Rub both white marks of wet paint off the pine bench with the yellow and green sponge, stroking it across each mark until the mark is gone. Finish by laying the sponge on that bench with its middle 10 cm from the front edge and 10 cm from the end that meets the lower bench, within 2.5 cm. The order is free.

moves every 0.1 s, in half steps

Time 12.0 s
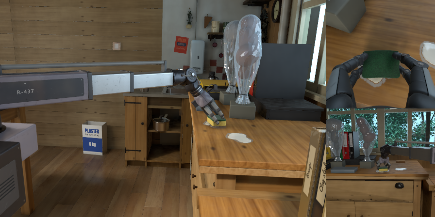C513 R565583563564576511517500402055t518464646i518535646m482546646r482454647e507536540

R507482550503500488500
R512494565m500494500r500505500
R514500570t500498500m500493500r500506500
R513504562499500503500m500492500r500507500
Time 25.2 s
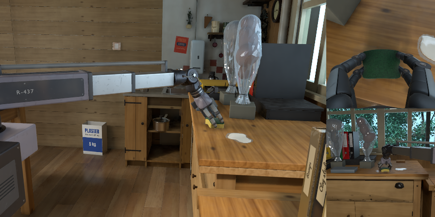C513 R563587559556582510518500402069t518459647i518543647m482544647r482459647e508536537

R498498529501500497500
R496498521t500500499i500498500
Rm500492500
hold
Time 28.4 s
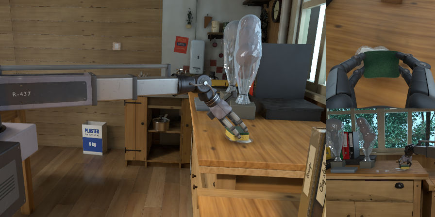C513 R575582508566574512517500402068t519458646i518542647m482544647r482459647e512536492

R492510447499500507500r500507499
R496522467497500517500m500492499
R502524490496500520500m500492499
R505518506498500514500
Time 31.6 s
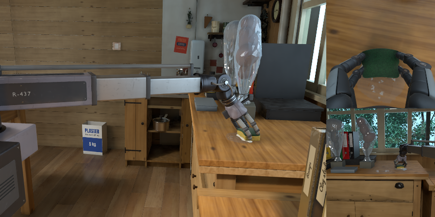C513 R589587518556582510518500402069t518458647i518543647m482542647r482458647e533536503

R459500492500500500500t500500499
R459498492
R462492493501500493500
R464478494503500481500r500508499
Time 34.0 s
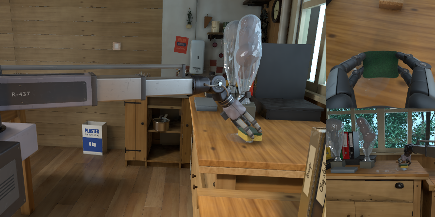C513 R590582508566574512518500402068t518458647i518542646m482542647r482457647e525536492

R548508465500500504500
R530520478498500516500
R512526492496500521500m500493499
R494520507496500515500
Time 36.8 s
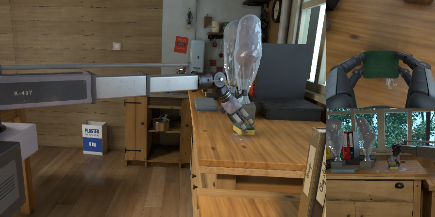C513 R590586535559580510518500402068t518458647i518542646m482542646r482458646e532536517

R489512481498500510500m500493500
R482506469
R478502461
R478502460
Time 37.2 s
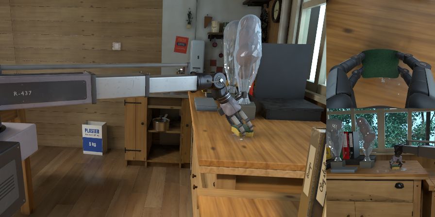C513 R587587529556582510518500402069t518457647i518542646m482541646r482457646e531536513

R477502458t500502500r500509500
R477502458
R478500460
R478502460m500495500
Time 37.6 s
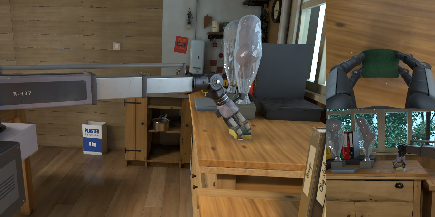C513 R582587521556582510518500402069t518457647i518542646m482541646r482457646e526536505

R480502454
R481500447r500509500
R482500445t501502499
R482502449r500510500
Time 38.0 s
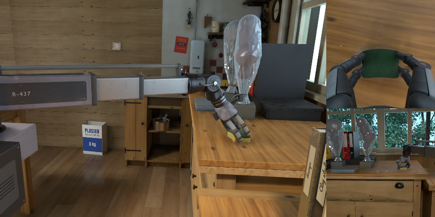C513 R579587512556582510518500402069t519458647i518542646m482542647r482457647e521536496

R485502467
R488500488t500502500
R490500517m500495500
R489502540
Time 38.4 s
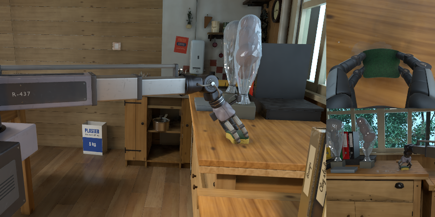C513 R576587510556582510518500402068t519459646i518543646m482544647r482460647e518536494

R489502553t499501501i500499501
R489502560t499500501
R490500557i500497500m500491499r500505499
R492500550t499499500r500504499
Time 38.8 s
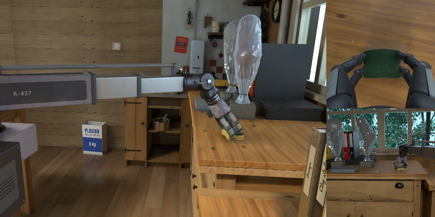C513 R574587522556582509517499402068t518459647i518544647m482545647r482461647e517536504

R497502528i500496500m500490500
R506502504t500498500m500490500r500503500
R514500478m500490500
R522500462i500497500m500490500r500503500
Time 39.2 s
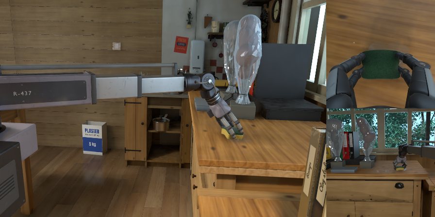C513 R575587521556582510518500402068t518457647i518541647m482541647r482457647e518536505

R526500451
R529500448
R526500451r500508500
R522500457t500502500i500501500
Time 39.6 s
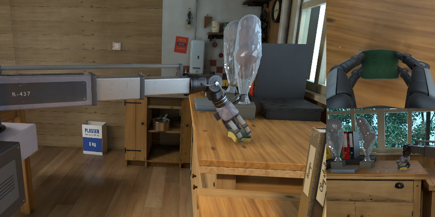C513 R580587511556582510518500402068t518456647i518540647m482540647r482455646e522536496

R514500478m500495500r500509500
R506500504
R499500531t500503499i500501500m500496499r500510500
R494500546i500501500
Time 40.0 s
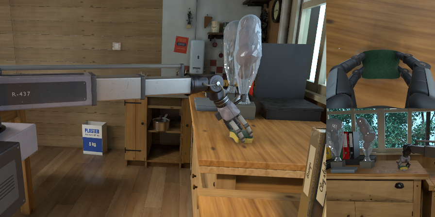C513 R581587513556582510517500402068t518458646i518542647m482543647r482458647e524536496

R492502556
R489500560
R491500552
R493500543
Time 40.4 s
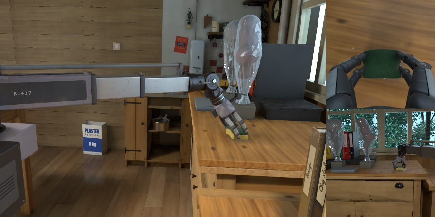C513 R579587523556582509517499402068t518459646i518543647m482544646r482460647e522536506

R497502517t501499501m500491500
R499502494r500505500
R503500477i500498500m500490500
R503500468r500505499
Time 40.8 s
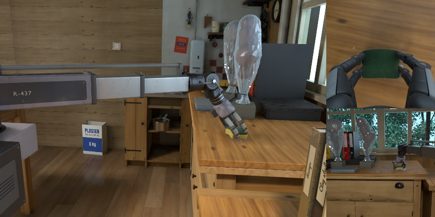C513 R579587522556582510518500402069t519457647i518542647m482541647r482457647e522536506

R504500465r500506499
R504500470t499501500
R503502481
Rm500495500r500509500
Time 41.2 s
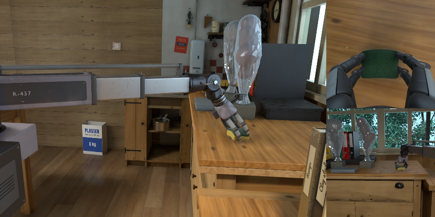C513 R580587517556582510518500402068t519457647i518541647m482540647r482456646e522536501

Rt500502500
hold
Rm500496500r500510500
hold
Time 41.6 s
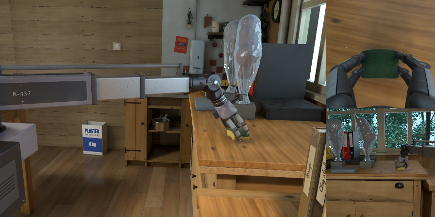C513 R580587517556582510518500402068t519457647i518541647m482541647r482456646e522536501

R501500502t499502499i500501499r500511499
R505500511m500496499
R508500523i500501500m500496499
R511500534
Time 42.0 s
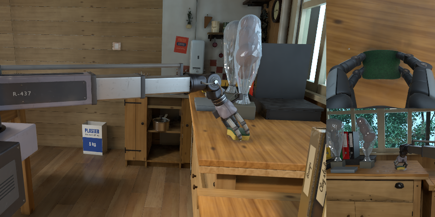C513 R580587519556582510517500402068t518459646i518543646m482543646r482459646e523536503

R513500544t500501500m500494500r500508500
R513502549
R513502549t501500501i500498501m500492500r500506501
R513500549i500497501m500491500
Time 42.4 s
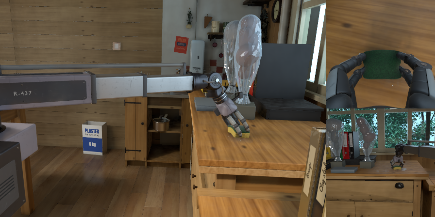C513 R583587529556582509517499402069t518459646i518544647m482545646r482461647e526536511

R513500549r500504501
R513500549t500499500i500496500m500490500r500504500
R515502548r500504499
R512502545t500499500m500489500r500503499
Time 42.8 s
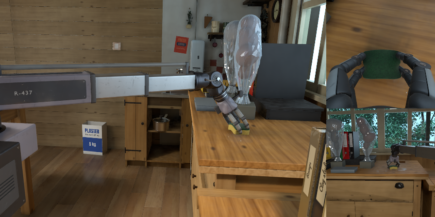C513 R586587539556582509517499402068t519459647i518543647m482544646r482460647e529536520

R510500537t500499500i500497500
R503500512t500499500m500489500
R497500488i500497500r500504500
R491500469r500504500
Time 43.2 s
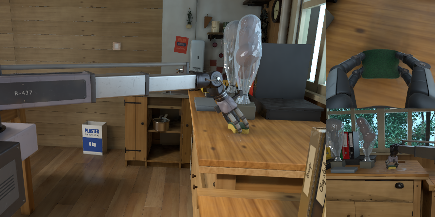C513 R586587540556582510518500402068t519457647i518541647m482541647r482456647e530536522

R488500459m500491499
R486500454m500493499
R486502454r500508500
R487502462t500502500i500501500m500495500r500509500
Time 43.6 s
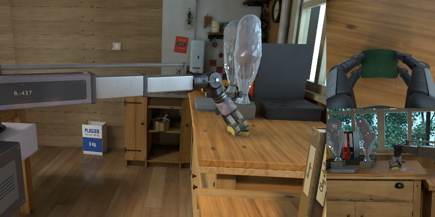C513 R583587531556582510518500402068t519456647i518540647m482539647r482455647e527536514

R491502469
R494500481m500496500r500510500
Rt500503500i500501500m500497499r500511499
R499502498i500501500
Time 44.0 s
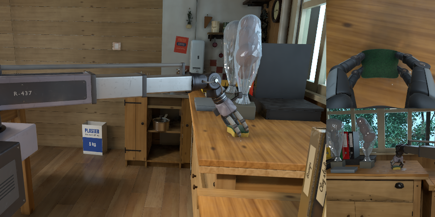C513 R582587528556582510518500402068t519457647i518541647m482541647r482456646e525536511

Ri500502500m500497499r500511499
Rt499502500
R499500498m500496500r500510500
R497494493501500493500r500510500
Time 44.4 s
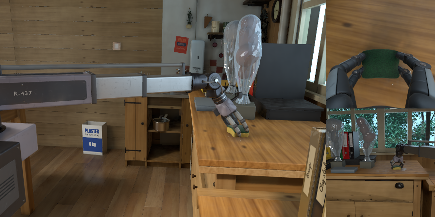C513 R582587528556582510518500402068t518458647i518542647m482542646r482457646e525536511

R492484486502500486500r500510500
R486476473503500483500
R478474461503500481500t501500500
R468480442502500486500t501499500
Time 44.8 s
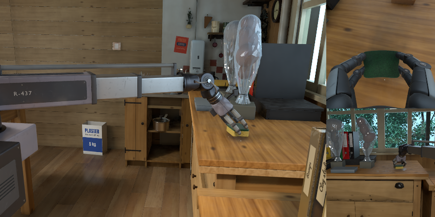C513 R579582521566574512518500402068t518459647i518543647m482544646r482460647e517536505

R459492424m500493500
R452498408t500499500r500507499
R448500403
R448500403m500492500r500506499
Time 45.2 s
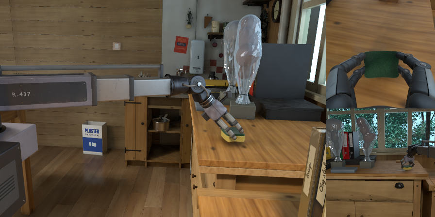C513 R568581502567573512518500402068t519458647i518543647m482544647r482460646e505537488

R450500404
R460504421498500505500m500491500
R469512441498500510500r500506500
R482520464497500512500r500505500
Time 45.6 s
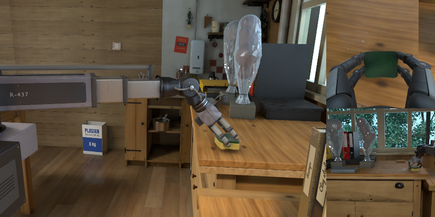C513 R560583486564576512518500402068t519458647i518543647m482542647r482459647e497536473

R491524480497500517500m500492499
R498518490498500514500
hold
hold
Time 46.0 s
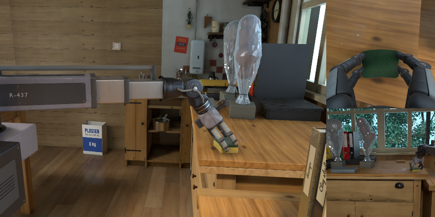C513 R559586485558581511518500402069t519458647i518543647m482541647r482457647e500536471

Ri500499500
hold
R503494503500500496500
R509484509501500487500r500508499
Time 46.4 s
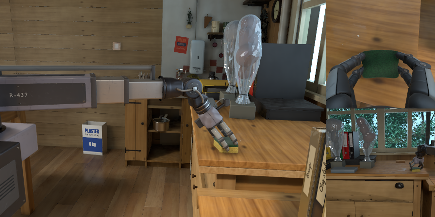C513 R560585485560579511518500402068t519458647i518542647m482541647r482457647e499536471

R517478519502500484500
R525480526504500485500m500494499
R540486541502500490500
R556494556m500494500
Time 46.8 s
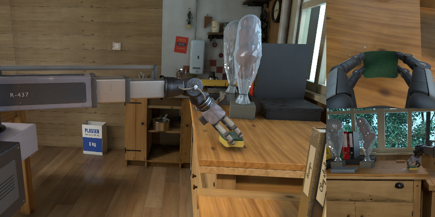C513 R567581492567573512518500402068t519458647i518542647m482542646r482458646e500536475

R559500559r500507500
R553502551
R538510536500500509500
R523524522497500519500
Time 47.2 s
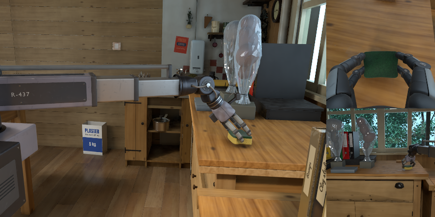C513 R577583502563576511518500402068t519458647i518542647m482543647r482458647e513536485

R512526521496500520500
R502518523498500514500
R494510531500500509500
R491506539
